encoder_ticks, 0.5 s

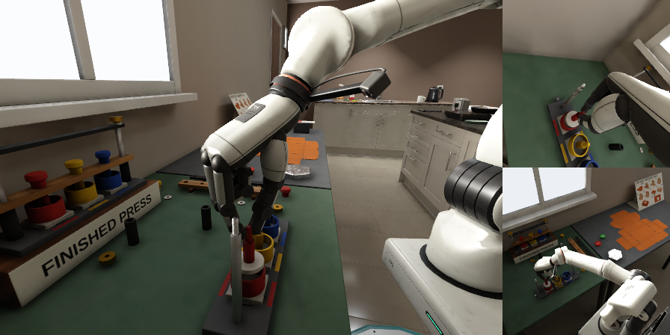R joints -8 -12 121 9 43 -44, 530 133 133, 0 0 -100, 88 47 0, 0, tips 21 53 176, 23 78 178, 9 64 89, -15 61 80, -31 59 72. Torso joints 411. Base. Camera 509 453 337, 4 -94 -33, -100 -4 0
1956,1913,3429,2149,2534,1550,0,21,53,176,23,78,178,9,64,89,-15,61,80,-31,59,72,411,0,0,2048

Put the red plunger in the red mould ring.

1964,1913,3449,2184,2508,1526,0,22,63,173,25,68,175,9,64,89,-14,60,80,-31,59,72,411,0,0,2048
